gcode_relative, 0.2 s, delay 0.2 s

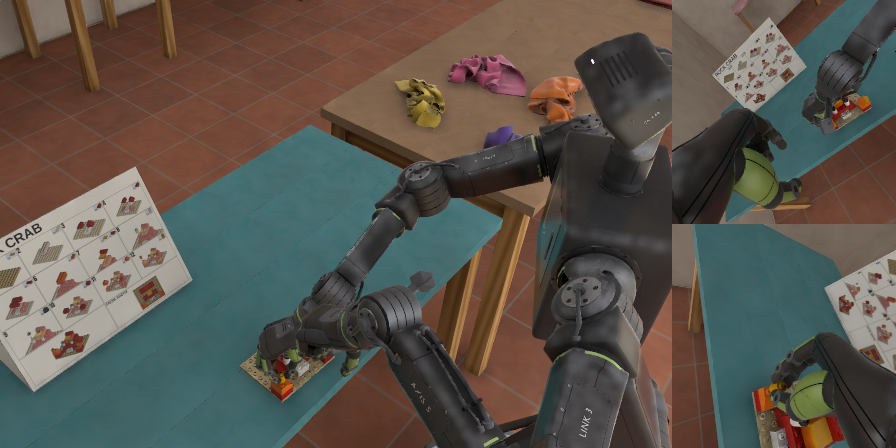R 528 163 85, -3 0 -100, 92 40 -3, 6, tips 15 35 124, 24 54 125, 6 57 125, -10 43 56, -22 42 51. L 400 288 337, 0 -1 -100, -88 47 0, 25, tips 14 -19 124, 15 -75 125, 6 -43 74, -10 -40 66, -21 -39 60. Base. Camera 257 917 1164, 17 -74 -65, -97 -26 4

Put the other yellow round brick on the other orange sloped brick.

T1 G91 G1 X0.0 Y0.0 Z0.0 A0.0 B0.0 C0.0 S0.0
T2 G91 G1 X0.0 Y0.0 Z0.0 A0.0 B0.0 C0.0 S25.0
